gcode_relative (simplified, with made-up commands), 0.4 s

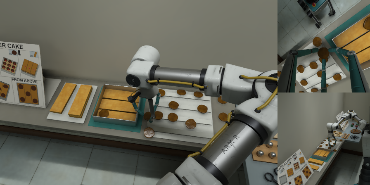R 498 -184 875, -5 -5 -100, 93 37 -7, 41, tips 0 -28 199, 23 13 199, -23 13 199. Base. Camera 8 -210 1610, 64 9 -77, 11 -99 -2

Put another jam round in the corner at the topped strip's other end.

G91 G1 X16.1 Y63.8 Z-0.8 A0.0 B2.6 C14.5 S26.0
